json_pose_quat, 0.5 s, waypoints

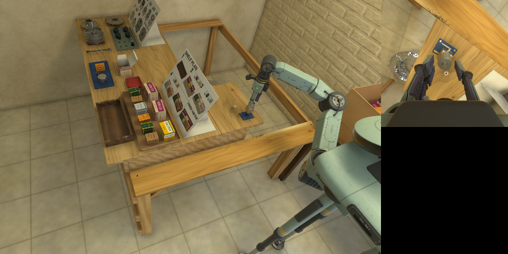R 728 16 130, 0 0 -100, -53 85 0, 46. Base. Camera -7 819 1048, 56 -32 -77, -39 -92 10
{"arm": {"position": [0.728, 0.016, 0.130], "rotation": [0.002, -0.273, 0.962, 0.001], "gripper": 0.046}, "base": [0.000, 0.000, 0.000]}

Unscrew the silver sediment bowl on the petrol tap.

{"arm": {"position": [0.728, 0.016, 0.104], "rotation": [0.002, -0.273, 0.962, 0.002], "gripper": 0.047}}
